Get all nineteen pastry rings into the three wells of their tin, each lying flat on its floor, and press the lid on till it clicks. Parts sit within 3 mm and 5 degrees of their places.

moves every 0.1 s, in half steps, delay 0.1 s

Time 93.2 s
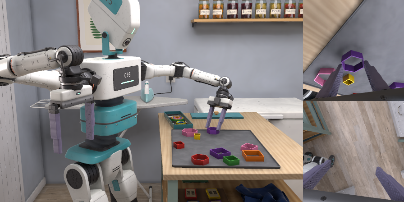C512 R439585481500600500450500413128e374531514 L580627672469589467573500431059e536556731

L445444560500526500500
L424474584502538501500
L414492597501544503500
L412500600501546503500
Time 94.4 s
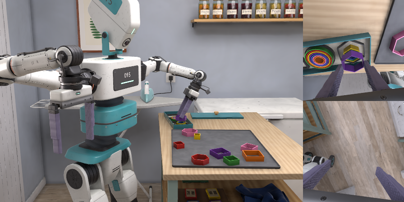C512 R439585481500600500450500413128e374531514 L540625718455589494513500401059e504550752

hold
hold
L500508500
L500518500498498499500
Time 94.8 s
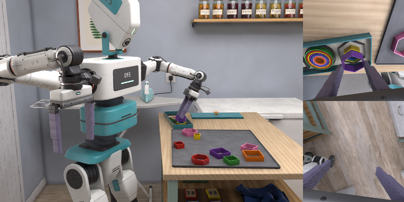C512 R439585481500600500450500413128e374531514 L540626717455589494513501401059e504550752

L502526501
L500530500
L500532500
L500528500500500500510
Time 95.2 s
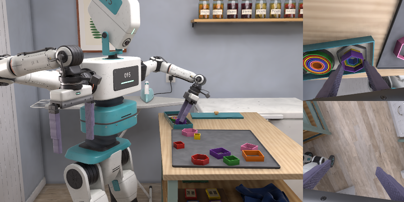C512 R439585481500600500450500413128e374531514 L540632718455589493514500401059e505550752

L500516500500500500506
hold
hold
hold
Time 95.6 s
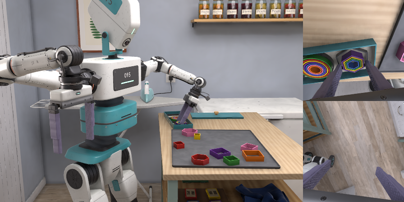C512 R439585481500600500450500413128e374531514 L540634718455589493514500401066e506550751

hold
hold
hold
L500482500
L500462496
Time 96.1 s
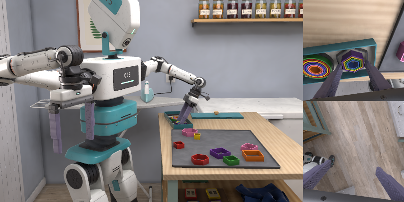C512 R439585481500600500450500413128e374531514 L540633718455589493514500401065e505550752

L503446466500498500500
L505438434500496500500
L506456402500492500500
L507484378502488501514
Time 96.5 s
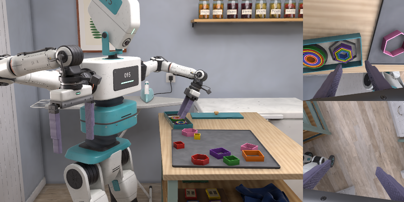C512 R439585481500600500450500413128e374531514 L541621704456589492518500402065e508550750

L509498365499484502500
L509500365499482502500
L508500367500482500500
L508500367498482499500
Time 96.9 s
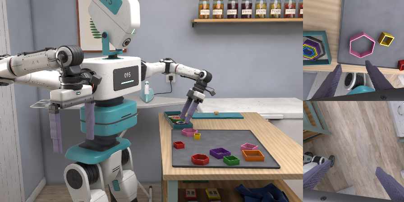C512 R439585481500600500450500413128e374531514 L543621675457589488529501404079e525553741

L510500366497482501500e574508441
L510502366497482501500e573502431
L511502364498482499500e569506423
L510500366498482499500e563510417
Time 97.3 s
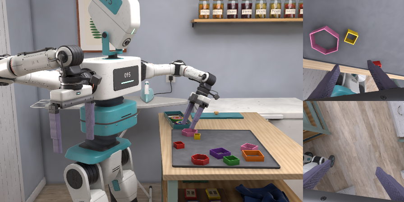C512 R439585481500600500450500413128e374532514 L544621646458589482541501409079e541555726

L510500366498482499500e558508411
L513502366498480499500e551504407
L513502366498480499500
L513500366498482499500
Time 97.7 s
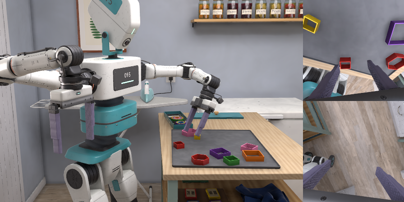C512 R439585481500600500450500413128e374531514 L546621612461589476555501416079e553556704

L513500366497482498500
L512504367498482499500
L512512374498486499500
L511522391499490497500
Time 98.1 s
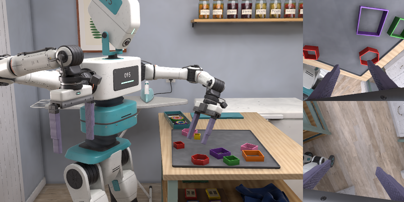C512 R439585481500600500450500413128e374531514 L548622587464589472563501422079e557558680

L509530427
L507532464
L508522488497498498500
hold
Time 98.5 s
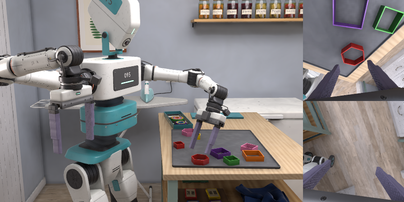C512 R439585481500600500450500413128e374531514 L548627577465589471565501424079e556561670

L502502501
hold
L502504501
L502516501
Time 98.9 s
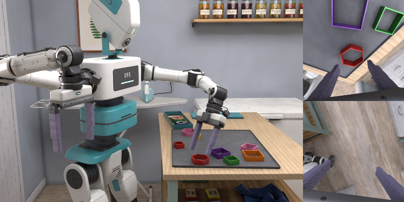C512 R439585481500600500450500413128e374531514 L549628577466589470565500424079e556561670

L500528500
L500530500
L500522500500500500486
L500512500
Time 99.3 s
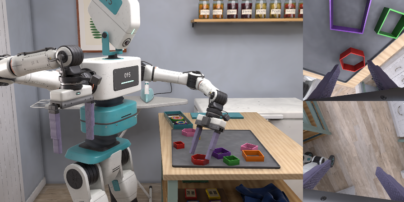C512 R439585481500600500450500413128e374531514 L549634577465589470565500424079e556564670

L500506500
L500502500
hold
hold
L500502500500500500496
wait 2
L500486500
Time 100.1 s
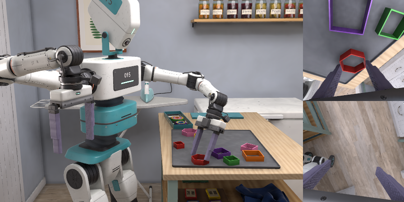C512 R439585481500600500450500413128e374531514 L549634577465589471565500424068e556564670

L499468502
L499440516e507462519
L497428538500502500500e507458540
L494444575500506500500
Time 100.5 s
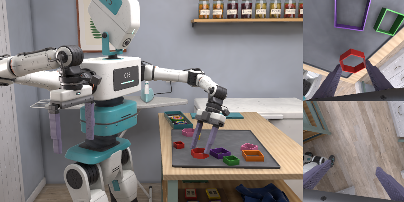C512 R439585481500600500450500413128e374532514 L548623581466589470565499424068e557558675

L493472607502510501500
L492490623501514503500
L491498625501516503500
L491502625502518501500
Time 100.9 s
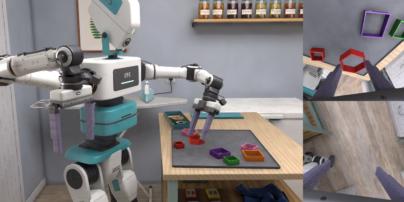C512 R439585481500600500450500413128e374532514 L547619606463589473558499418068e555556697

L491502625502518501500
L490502627502518501500
L490502627502518501500e454490589
L492500626502518501500e448488583
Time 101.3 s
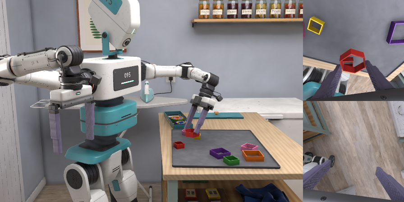C512 R439585481500600500450500413128e374532514 L545619633461589478547499412068e546555719

L492500626502518501500e443490580
L492502626502518501500
L492502626502518501500
L492500626502518501500
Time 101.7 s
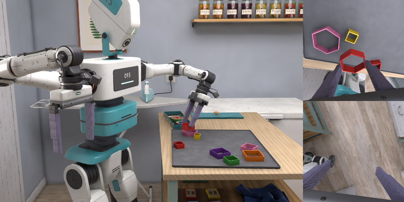C512 R439585481500600500450500413128e374532514 L544619661458589484535499406068e532554735

L492500626502516501500
L491500628502516501500
L491502628502518501500
L492502626502518501500
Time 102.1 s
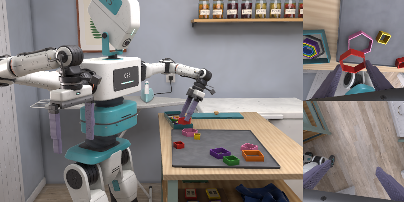C512 R439585481500600500450500413128e374532514 L542619688456589489523499403068e516552747

L493504624502516501500
L494512615503512499500
L494520601503508499500
L497526567
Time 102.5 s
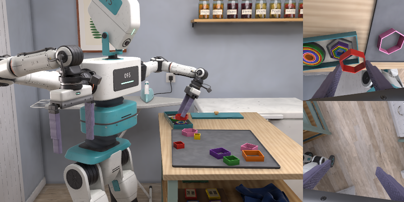C512 R439585481500600500450500413128e374532514 L540621713455589493514500401068e505550752

L500526533
L500518512
hold
hold
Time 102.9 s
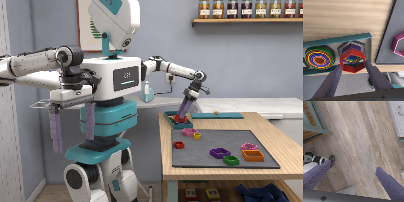C512 R439585481500600500450500413128e374532514 L540625718455589494514500401068e504549752

hold
L503508499
L502516501
L502526501
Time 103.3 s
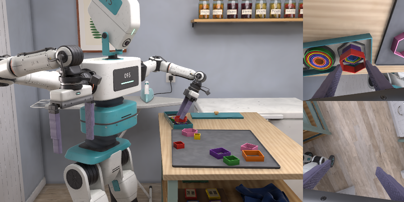C512 R439585481500600500450500413128e374532514 L540627718455589494514500401068e504549752

L500530500
L500532500
L500528500500502500510
L500516500500502500507
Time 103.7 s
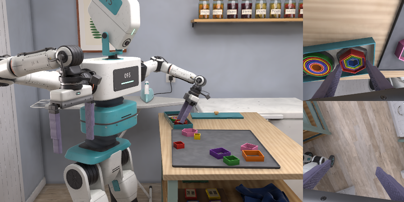C512 R439585481500600500450500413128e374532514 L540634718455589494513500401068e506550751

hold
hold
hold
hold
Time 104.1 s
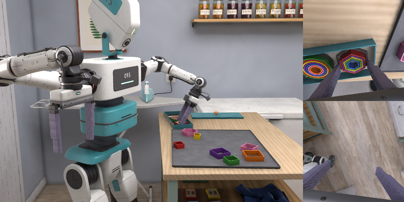C512 R439585481500600500450500413128e374532514 L540634718455589494513500401075e506550751

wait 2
L500486500
L500470496e492506505
L504450479
L509440456
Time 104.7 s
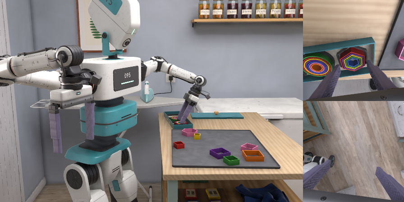C512 R439585481500600500450500413128e374531514 L540629717455589494513500401075e505550752

L516454424500504500500
L520478399500506500513
L522494385499506502500
L522502385499504502500
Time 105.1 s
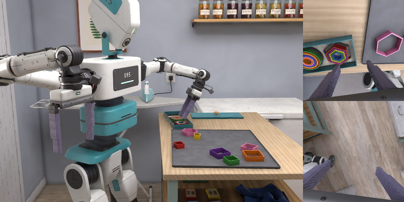C512 R439585481500600500450500413128e374531514 L544621699455589496510501401075e518552746

L520512396500504500500
L519524412
L513530444498502499500
L505528474
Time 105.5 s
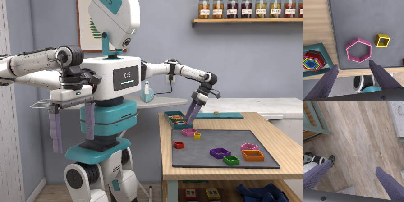C512 R439585481500600500450500413128e374531514 L548625677455589498507501400088e532555736

L502516494
hold
L500500500
hold
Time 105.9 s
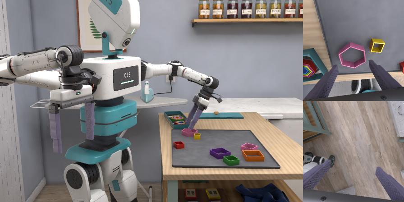C512 R439585481500600500450500413128e374531514 L548628676455589497507500400088e532555735

L500502500
L500516500
L500528500
L500528500
L500522500500500500486
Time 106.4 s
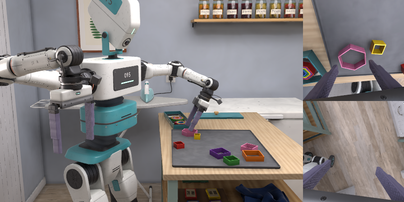C512 R439585481500600500450500413128e374531514 L548632676455589497507500400088e533556735

L500514500
hold
hold
hold
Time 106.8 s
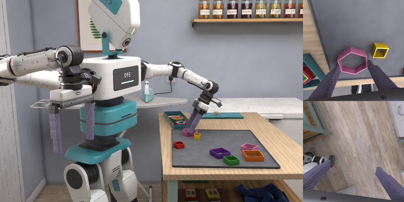C512 R439585481500600500450500413128e374531514 L548634676455589497507500400077e533556735

L500502500500500500496
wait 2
L500486500
L500468504
L497442515
L493428533500498500500
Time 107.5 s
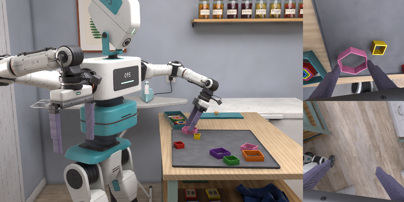C512 R439585481500600500450500413128e374532514 L548627677455589497507500400077e531555736

L486446570499496502500
L480472601499496502500
L476490615501496503500
L474500617502496501500e420492543
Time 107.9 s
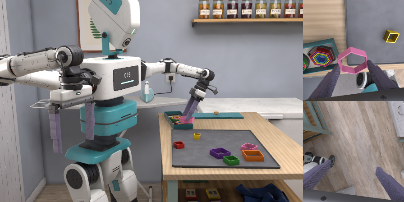C512 R439585481500600500450500413128e374531514 L544619697455589495510499401077e516551747

Re499496502 L478512607502496501500e429498533
L482520593502496501500
L489526562
L495528530
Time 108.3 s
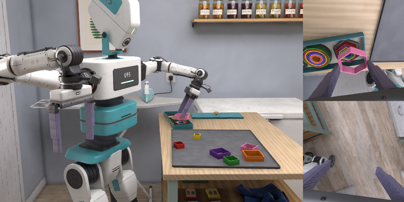C512 R439585481500600500450500413128e374531515 L540623716455589493513499401077e504550752

L499516509503500499500
L501506503
hold
hold
L498508499
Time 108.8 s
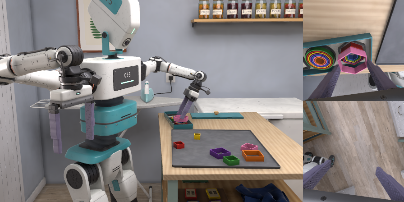C512 R439585481500600500450500413128e374531515 L540625718455589494513500401077e504550752

L498516499
L500524500
L501530498
L500532500
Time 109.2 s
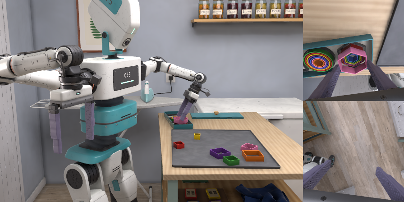C512 R439585481500600500450500413128e374531515 L540630718455589494513500401077e505550752

L500528500498500499510
L500516500498500499506
hold
hold
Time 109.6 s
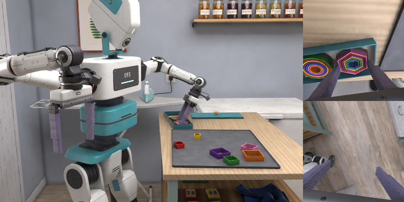C512 R439585481500600500450500413128e374531515 L540634718455589494513500401084e506550751

hold
L500500500
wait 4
L500484500
L500466496
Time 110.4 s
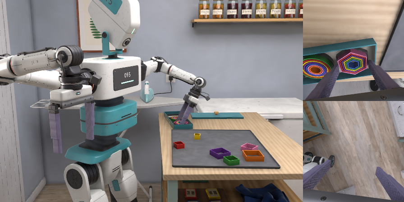C512 R439585481500600500450500413128e374531515 L540634718455589494513500401083e505550752

L508446472500504500500
L517438444500508500500
L525456414500512500500
L530482391502516501460
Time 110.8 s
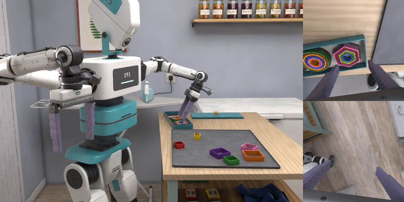C512 R439585481500600500450500413128e374531515 L543622706455589496508500400083e511551749

L532496380502518501500
L532500380500518500500
L534502381497518501500
L534504381497518501500e591508414
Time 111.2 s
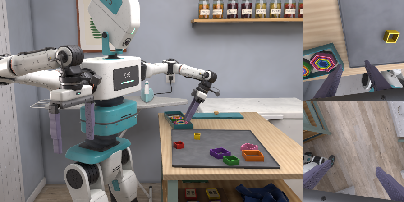C512 R439585481500600500450500413128e374531515 L549621683455589503495501400044e533554735

L531512389498516499500
L527520403499512497500
L517528437498508499500
L510530470
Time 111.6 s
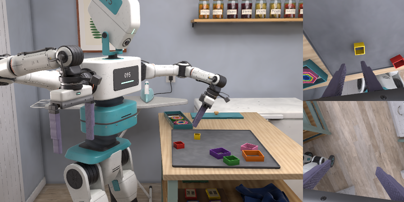C512 R439585481500600500450500413128e374531515 L556625659455589508484501401043e546556717

L504520491
hold
hold
hold
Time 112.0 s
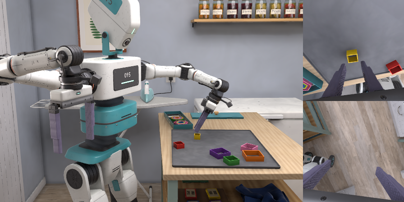C512 R439585481500600500450500413128e374531515 L556628658455589507484500401043e547557716

L500516500
L500530500
L500530500
L500522500500500500486
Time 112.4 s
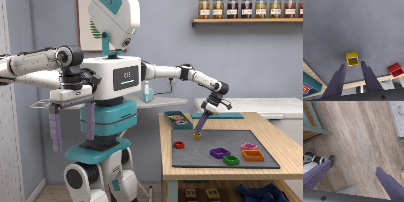C512 R439585481500600500450500413128e374531515 L556633658455589507484500401043e547559716

L500512500
L500506500
hold
hold
L500502500500500500496
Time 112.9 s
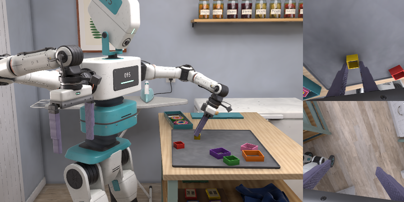C512 R439585481500600500450500413128e374531515 L556634658455589507484500401032e547559716

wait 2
L500486500
L500466504
L495438523500496500500
L488424545500488500500
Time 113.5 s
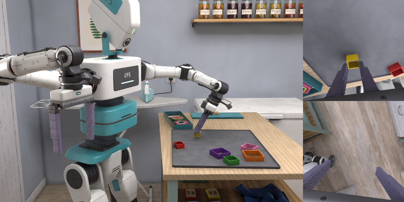C512 R439585481500600500450500413128e374531515 L556627660456589507485500401032e546557719

L481446578500470500500
L475476605501452503500
L473494616501442503500
L473500616501438503500
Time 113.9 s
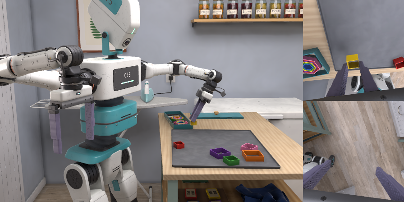C512 R439585481500600500450500413128e374531515 L551619681456589492517500401032e528553739

L474500614502436501500
L475500612500436500500e374488562
L477500614500438500500e381494544
L478500615502436501500e385492530
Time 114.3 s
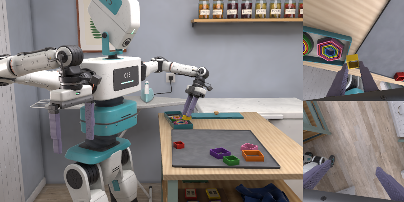C512 R439585481500600500450500413128e374531515 L545619709466589469566499425032e501550753

L479500617502436501500e397492519
L479500617502436501500e405492510
L479502617502438501500e417492503
L481502618502438501500e429500499
